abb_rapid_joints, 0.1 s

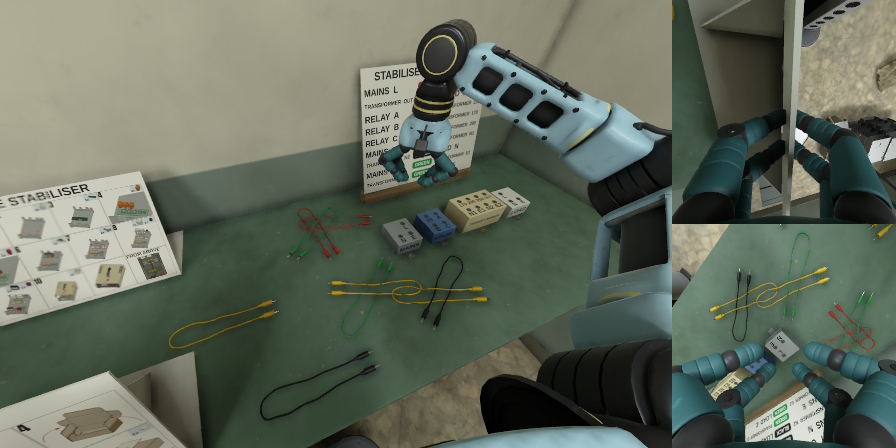R joints 104 65 -82 98 99 -109 -13, 459 -332 333, 0 0 -100, 68 74 0, 33, tips 19 -24 109, 19 24 109, -19 17 131, -19 -17 131. L joints 92 93 -82 121 103 -111 31, 306 390 252, -26 0 -96, -96 1 26, 0, tips 19 10 129, 19 -3 129, -19 -3 129, -19 9 130. Torso joints 777. Base. Head -22 45. Camera 128 -30 630, 66 -27 -70, -38 -93 0
T_ROB_R: MoveAbsJ [103.6,65.3,-82.4,98.3,98.7,-108.7,-12.5], vmax, fine, tool0;
T_ROB_R: g_MoveTo 32.5;
T_ROB_R: Set_thumb [18.6,-24.3,108.9];
T_ROB_R: Set_index [18.6,24.4,109.3];
T_ROB_R: Set_middle [-18.6,16.7,131.2];
T_ROB_R: Set_ring [-18.6,-16.7,131.2];
T_ROB_L: MoveAbsJ [92.0,92.5,-82.4,121.4,102.9,-111.4,30.5], vmax, fine, tool0;
T_ROB_L: g_MoveTo 0.0;
T_ROB_L: Set_thumb [18.6,9.5,129.2];
T_ROB_L: Set_index [18.6,-2.6,129.2];
T_ROB_L: Set_middle [-18.6,-2.9,129.1];
T_ROB_L: Set_ring [-18.6,9.1,129.9];
Set_torso [776.6];
Set_base [0.0,0.0,0.0];
Set_head [-22.3,44.7];

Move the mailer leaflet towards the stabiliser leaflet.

T_ROB_R: MoveAbsJ [104.0,65.1,-82.2,97.9,98.9,-109.2,-12.6], vmax, fine, tool0;
T_ROB_R: Set_index [18.6,24.5,109.4];
T_ROB_R: Set_middle [-18.6,16.1,131.2];
T_ROB_R: Set_ring [-18.6,-16.1,131.2];
T_ROB_L: MoveAbsJ [90.0,82.3,-83.7,110.1,103.3,-115.0,30.2], vmax, fine, tool0;
T_ROB_L: Set_thumb [18.6,-13.5,115.2];
T_ROB_L: Set_index [18.6,33.0,97.4];
T_ROB_L: Set_middle [-18.6,32.5,96.7];
T_ROB_L: Set_ring [-18.6,-31.8,94.9];
Set_torso [772.9];
Set_base [0.0,0.1,0.0];
